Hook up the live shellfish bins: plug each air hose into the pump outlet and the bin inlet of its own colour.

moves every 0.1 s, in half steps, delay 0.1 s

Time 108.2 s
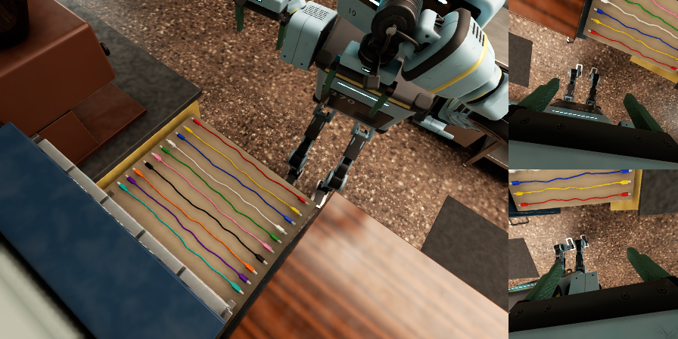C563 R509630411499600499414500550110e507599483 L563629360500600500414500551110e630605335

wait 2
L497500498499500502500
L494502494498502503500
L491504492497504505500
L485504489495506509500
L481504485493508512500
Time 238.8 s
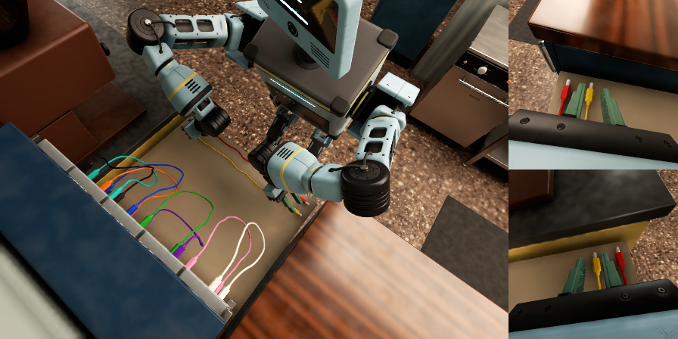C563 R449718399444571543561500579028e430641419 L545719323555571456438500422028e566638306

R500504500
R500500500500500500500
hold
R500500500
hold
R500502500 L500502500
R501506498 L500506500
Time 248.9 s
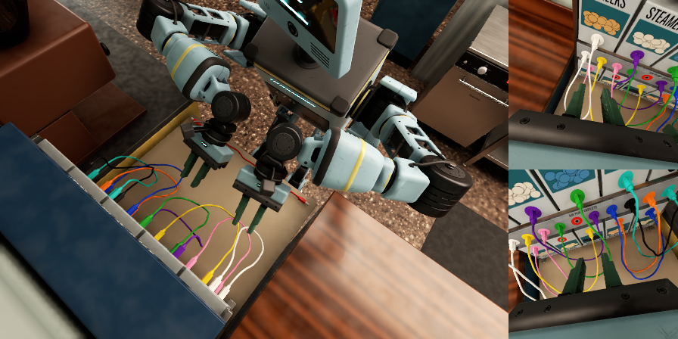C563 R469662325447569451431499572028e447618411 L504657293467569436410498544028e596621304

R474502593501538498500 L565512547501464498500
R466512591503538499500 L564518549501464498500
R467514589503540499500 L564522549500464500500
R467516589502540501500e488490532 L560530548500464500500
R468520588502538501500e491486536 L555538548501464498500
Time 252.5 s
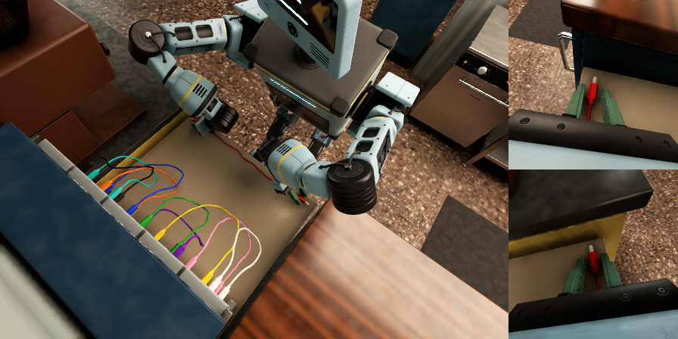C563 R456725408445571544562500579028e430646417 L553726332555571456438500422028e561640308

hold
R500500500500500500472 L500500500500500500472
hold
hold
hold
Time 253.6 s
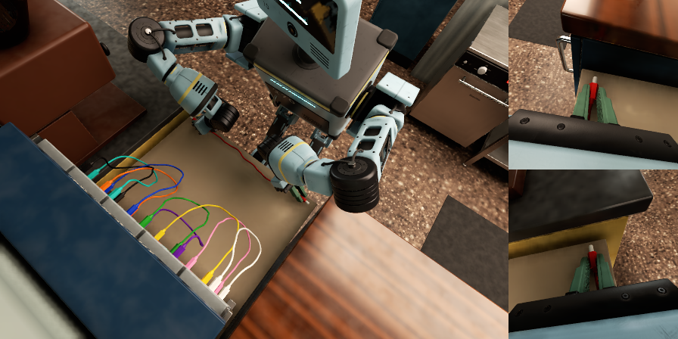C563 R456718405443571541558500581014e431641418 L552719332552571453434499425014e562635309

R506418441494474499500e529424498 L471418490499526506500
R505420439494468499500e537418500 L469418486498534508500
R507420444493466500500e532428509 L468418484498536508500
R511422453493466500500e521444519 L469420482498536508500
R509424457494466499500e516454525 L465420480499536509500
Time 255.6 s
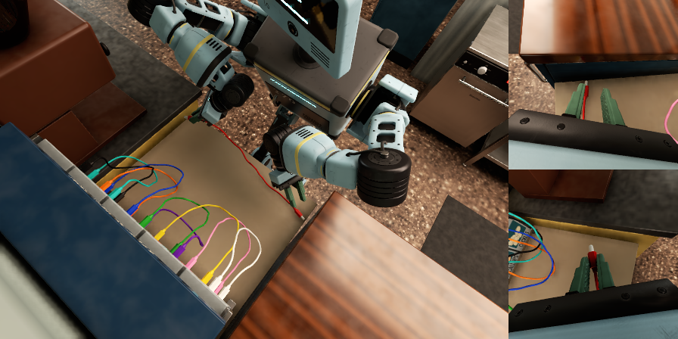C563 R460688386432573508520507598014e440617423 L546711322538572442418497443028e570629308

L517552491501486494500
L511536493500490496500
L507522495
L503510499500498500500
hold
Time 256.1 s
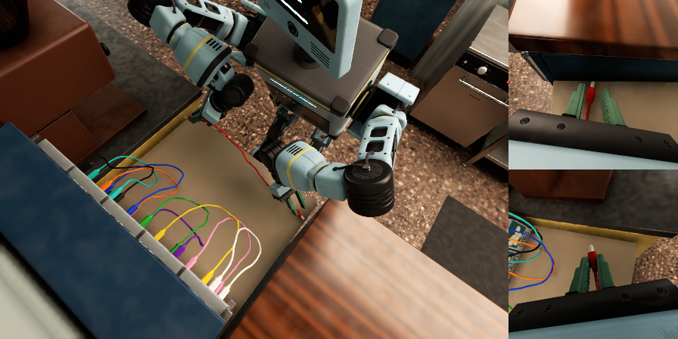C563 R460688386432573508520507598014e440617423 L549720320545571445423500436028e568635306

L500500500
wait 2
L499504502
L497510501
L497516501
L500520500
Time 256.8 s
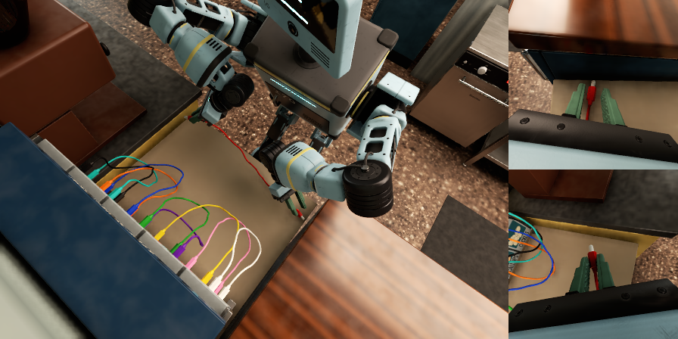C563 R460688386432573508520507598014e440617423 L549721321545571445423500436028e567637306

L500520500
L500516500
L500510500
L500506500
hold
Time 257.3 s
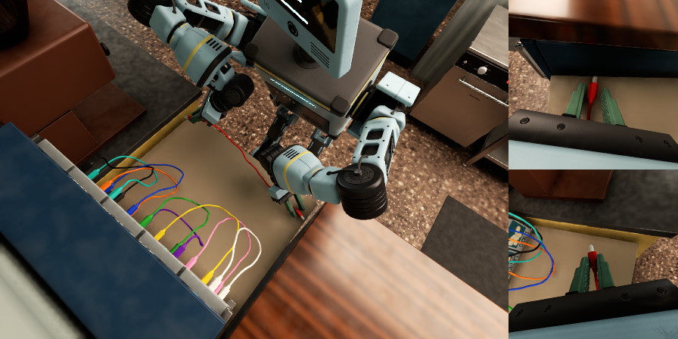C563 R460688386432573508519507598014e440617423 L549725321545571445423500436028e566640305

hold
L500500500500500500472
hold
hold
hold
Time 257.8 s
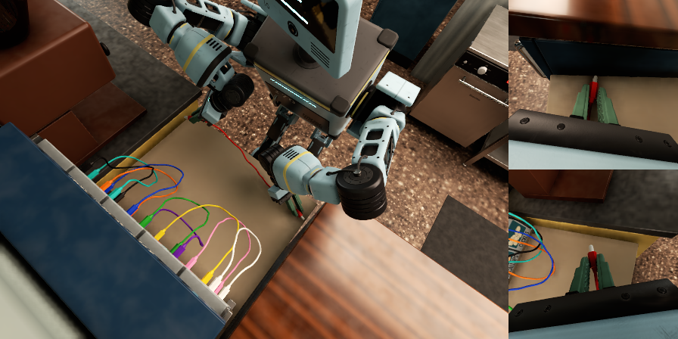C563 R460688386432573508520507598014e440617423 L549726321545571445423500436014e566640305

hold
hold
R503492490500496500500 L497486501500502500500
R507484476498490499500 L495466501502506501500
R512472459496482500500 L484438500500514504500
R517462443494476499500 L473416498499522506500
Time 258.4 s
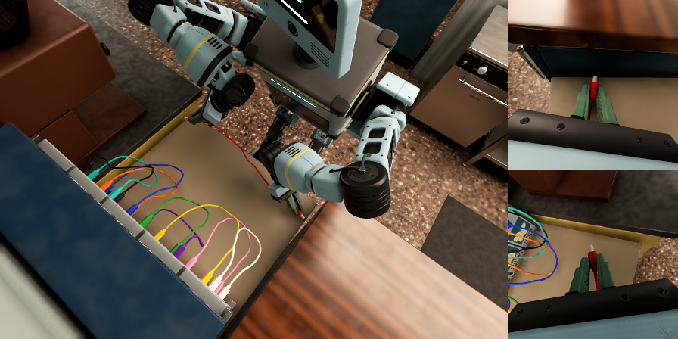C563 R461685381432573503512508599014e441616422 L547718321541572443420499440014e568635306

R515458437494472499500 L465406496499528509500e533428519
R512456435493470500500 L464408495501534510500e544432516
R512458435495472501500 L462410494499536509500e547440515
R512460435496472500500 L459410490498536511500e553448512
R507462435494472499500 L458412489500536512500e559456511
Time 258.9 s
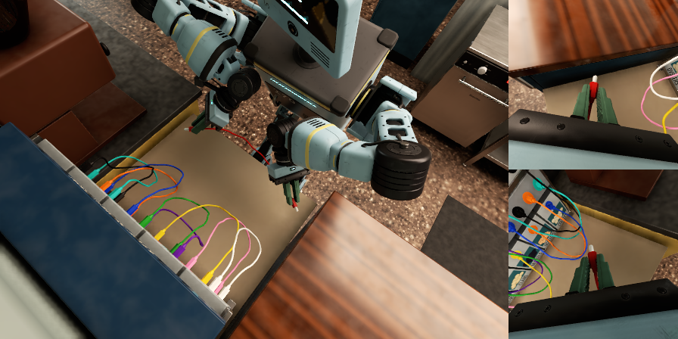C563 R465673363434573482486512598014e444613421 L537693319515574434406490468014e580617310

R505462436494472499500 L456414488501536510500e561464507
R502464437493472500500 L451420488499536509500e552490493
R499466437493472500500e486522496 L445424482498536511500e546510485
R498470436494472499500e482528494 L440434477498536511500e536526477
R493472436494472499500 L432446474500538512500e523532476
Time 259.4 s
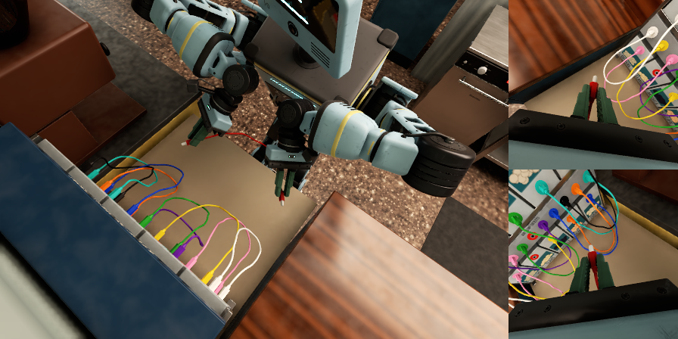C563 R466664346442572462462517591014e442616420 L523672316485573434402481501014e593616308

R495474433493472500500 L421462473500538512500
R497478429493472500500 L414478469498536511500
R496488424494472499500 L410500464498536511500
R494494418494472499500 L408520459500538512500
R492508417494470499500 L417542452500538512500
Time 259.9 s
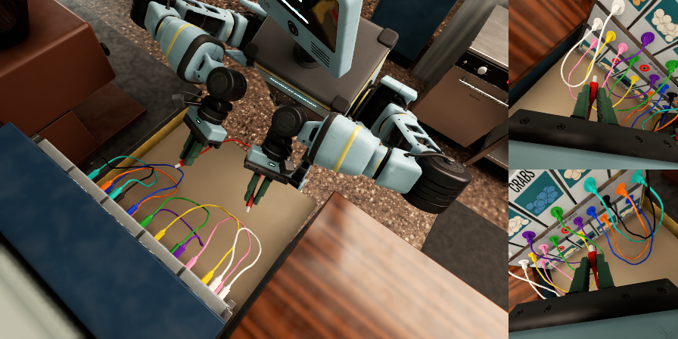C563 R465659326455570445440521577014e441620417 L500667307456570444410471534014e593625302

R490522418493472500500 L428556449500538512500
R480538426493474500500 L435566449501536510500e507560476
R475552435496476500500 L439574446499530509500e498560480
R476560438496482500500 L435578449499520506500e477552487
R481560436497488501500 L434578455501512503500
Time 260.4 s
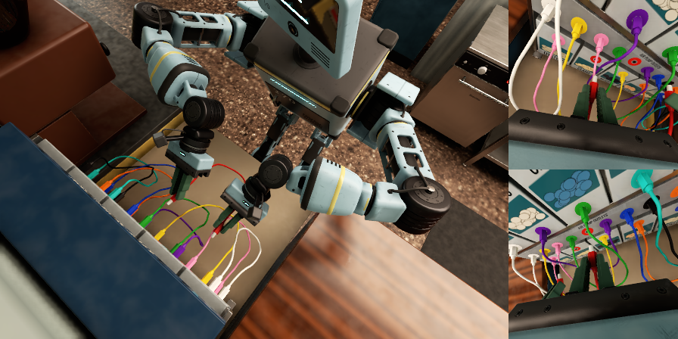C563 R460669307469567433424524560014e439632410 L482684292437565458426465557014e592640297

R485556443 L438570460
R486546453 L449560464
R487534467 L467544474
R490520481 L479528484
R497508494 L491514492
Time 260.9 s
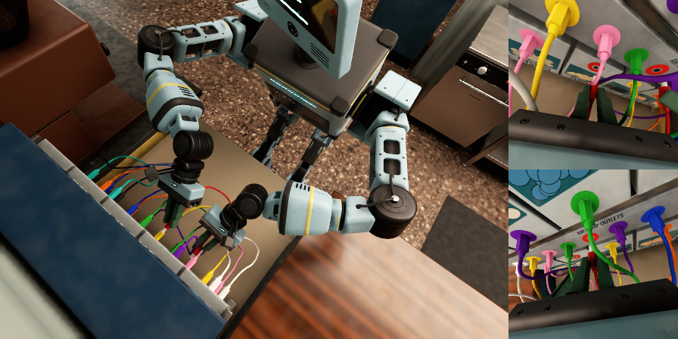C563 R456680295470567432422524558014e441639403 L470697283436565460427464559014e582649297

R501502498
R500500500
L500500500
hold
hold
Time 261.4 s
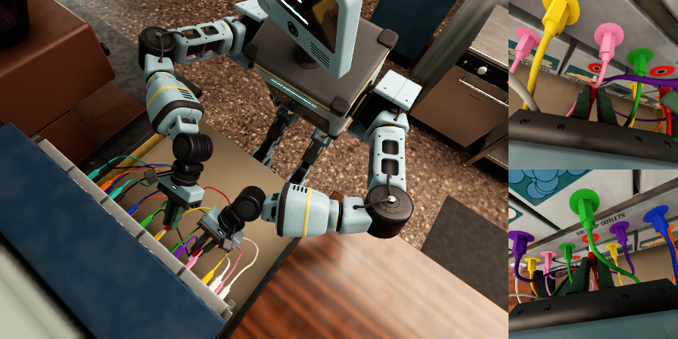C563 R456680295470567432422524558014e441640403 L470698283436565460427464559014e581649297

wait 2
R496502495501502498500 L496500495499500502500
R492504491 L493500489
R491504488 L491500488
R491502488 L491500488
R490500490 L490500490
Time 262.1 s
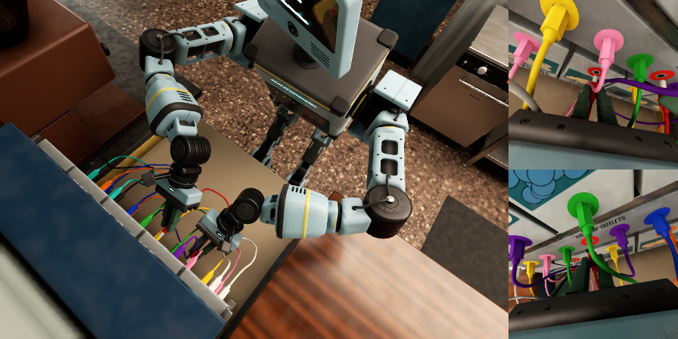C563 R455681293470568433423524559014e442641401 L468697281435564460428464559014e580649297

R491500488 L491500488
R487500486 L488502484
R483502481497502501500 L487502479499500502500
R476504477 L484504472497498501500
R469506473496502502500 L481506466
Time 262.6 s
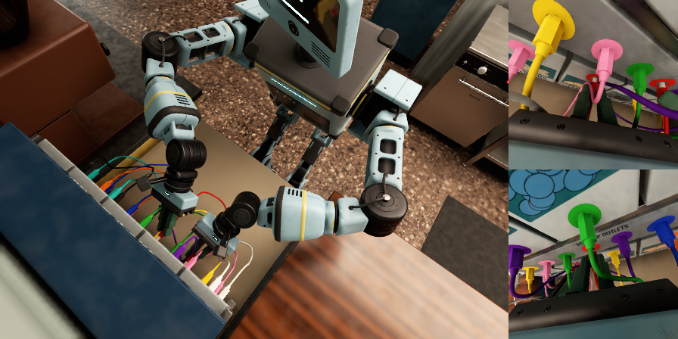C563 R453681290470568433423525559014e443642399 L467697279435564460428464559014e578650298

R468508475 L481506466496498502500
R464508470 L479508460
R463508467 L478508457
R462510466495504504500 L475508455495496504500
L477508456494494503500
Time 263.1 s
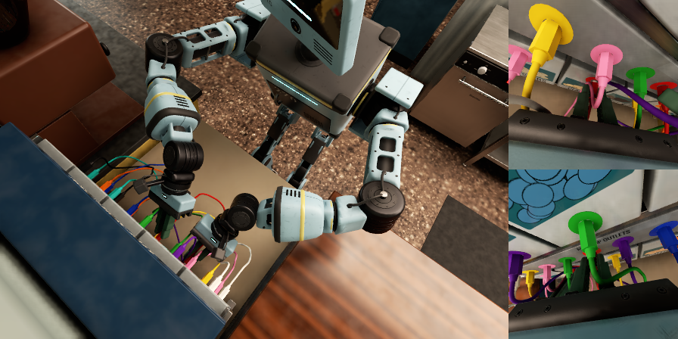C563 R452681289471568433423525559014e444643398 L466698278435565460428464559014e577651298

R467508474 L481506461
R479506484496502502500e501490503 L490504478496498502500
R490502494e498484508 L496500491499500502500
R498500499499502502500e498494503 L500498500
R502498501e498500503 L502498504500502500500
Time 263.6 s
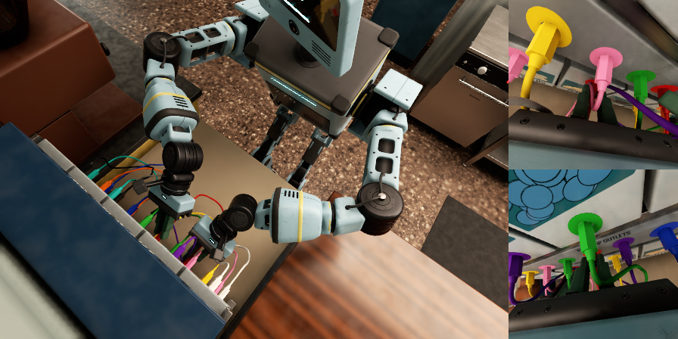C563 R452681289470568433423525559014e443641399 L465698277435564459427464559014e577650298

R502498501e500500500
R502498501500500500500e500500500
Re500500500
hold
R500498500 L501498503
R491502492499502502500 L496500491500500500500
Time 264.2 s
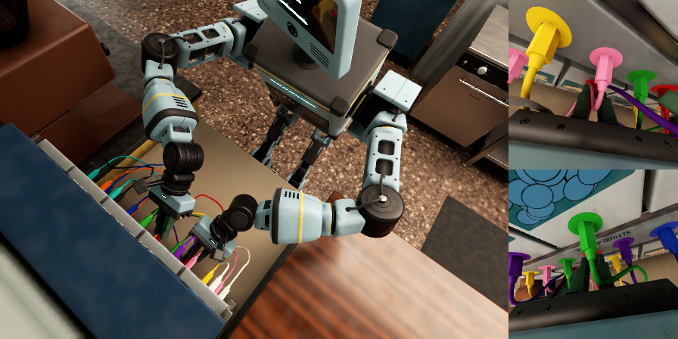C563 R452681289470568433423525559014e443641399 L465698277435564459427464559014e578650298

R479504484498502503500 L489504480
R473508480 L486506471499498502500
R467508477496504502500 L482506467
R467510474 L482508464496498502500
R463510472 L481510461
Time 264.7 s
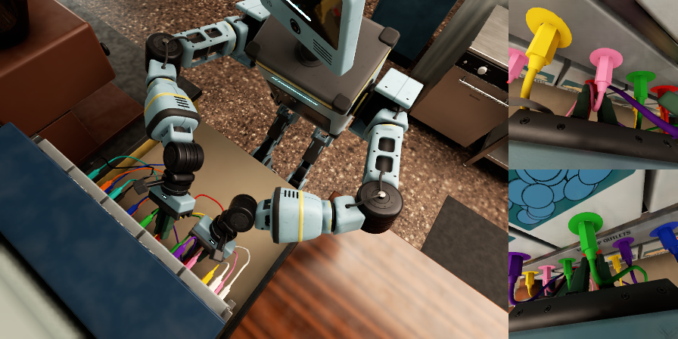C563 R452681289470568433423524559014e445643398 L465697277435565460427464559014e576651299

R463510472495504504500
R465510473 L483508462
R478506483496504502500 L489504475496498502500
R491502492499502502500 L496502491499500502500e505492499
R497500498 L499500497e507486500
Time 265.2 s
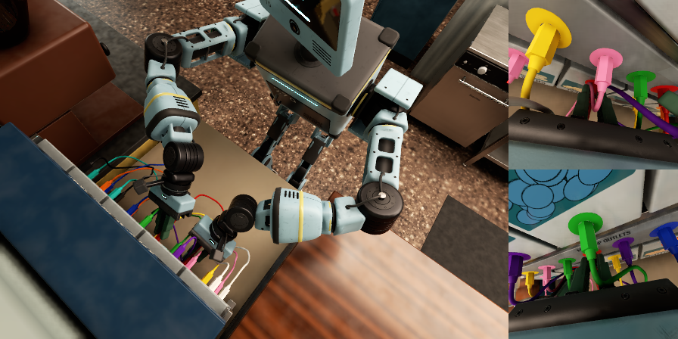C563 R452681289470568433423524559014e444642399 L465697277435565460428464559014e577650298

R502498501500500500500 L501498503e503496499
L501498503500500500500e503500499
hold
hold
R502498501500500500514 L501498503500502500514
hold
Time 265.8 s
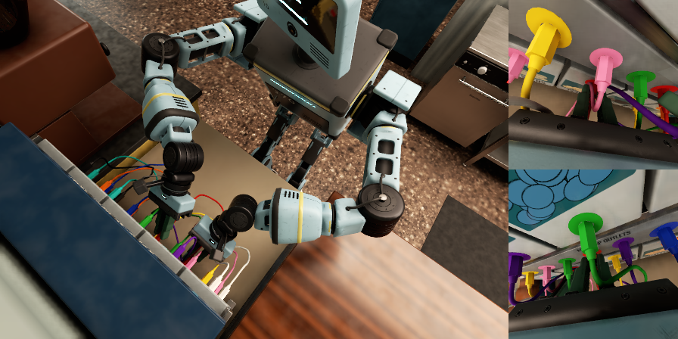C563 R452681289470568433423524559015e444641399 L465697277436565460427464559014e577649298

hold
hold
R499502502 L500502500
R504492509 L506494506
R511478518 L512484511
